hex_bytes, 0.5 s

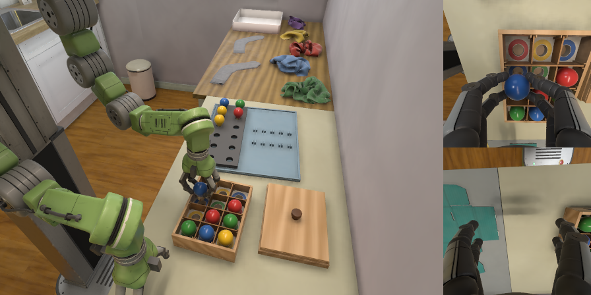R -167 636 247, 0 100 0, 23 0 97, 126, tips 18 -74 147, 18 74 147, -18 74 147, -18 -74 147. L -65 675 549, -1 100 0, 96 1 -29, 26, tips 19 21 146, 18 -21 146, -18 -22 146, -18 22 146. Base. Camera 784, 0 67 74, 100 0 0

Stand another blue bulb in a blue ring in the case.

8008008008008008000008008008008008008008008008008008008007FB805985800800800E8C8028208078007C78108007BB81B80083B814800800800
